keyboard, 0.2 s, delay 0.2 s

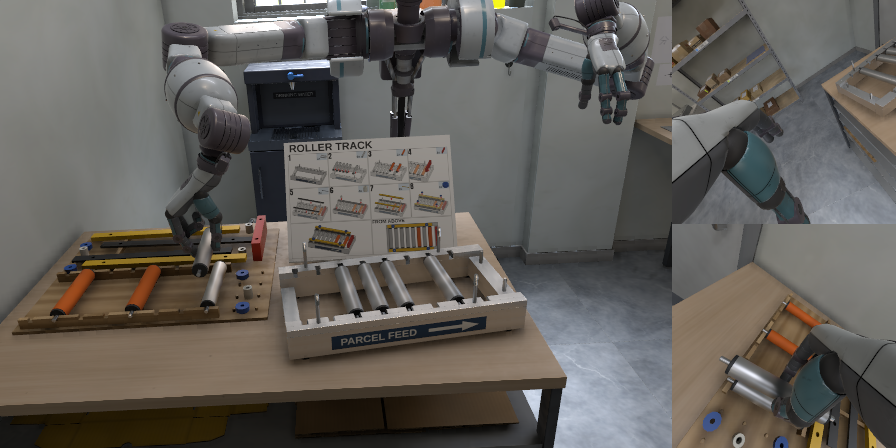R -307 525 1062, 19 98 0, -98 19 -5, 12, tips 21 35 153, 24 81 155, 9 54 80. L 601 332 1311, 0 100 0, -4 0 100, 119, tips 21 14 152, 30 -130 154, 6 -130 154. Base. Camera 1512, -2 42 91, 100 5 0

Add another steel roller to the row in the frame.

R> d43 r8 s16 q1 l1 x12
